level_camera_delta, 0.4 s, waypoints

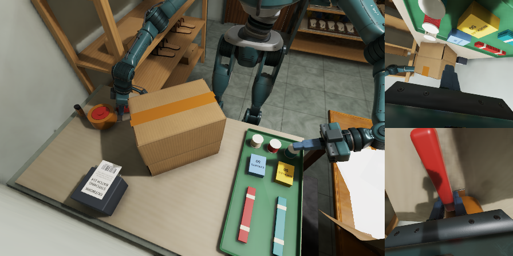R -327 646 569, -33 94 -7, 20 0 -98, 22. L 328 531 309, -89 44 11, -13 0 -99, 0. Base. Camera 682, -1 81 59, 100 1 0

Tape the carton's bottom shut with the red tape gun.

R503504500500500501533 L500500500 B500500500
